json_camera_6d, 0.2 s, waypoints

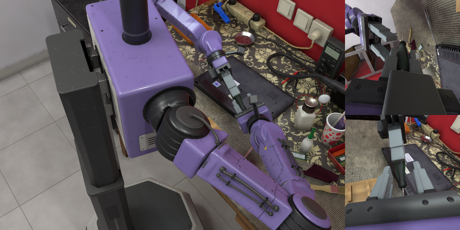R 227 -41 1219, -17 -51 84, 89 -45 -10, 42. L 209 -70 1264, 41 87 -27, 20 21 96, 23. Base. Camera 1096, -1 -63 -78
{"right": {"position": [0.227, -0.041, 1.219], "rotation": [-0.428, -0.731, -0.531, 0.888, -0.449, -0.099], "gripper": 0.042}, "left": {"position": [0.209, -0.070, 1.264], "rotation": [-0.891, 0.445, 0.095, 0.205, 0.206, 0.957], "gripper": 0.023}, "base": [0.000, 0.000, 0.000]}

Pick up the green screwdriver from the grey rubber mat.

{"right": {"position": [0.273, -0.021, 1.179], "rotation": [-0.344, -0.806, -0.481, 0.927, -0.372, -0.041], "gripper": 0.042}, "left": {"position": [0.187, -0.115, 1.278], "rotation": [-0.921, 0.359, -0.154, -0.120, 0.117, 0.986], "gripper": 0.000}, "base": [0.000, 0.000, 0.000]}
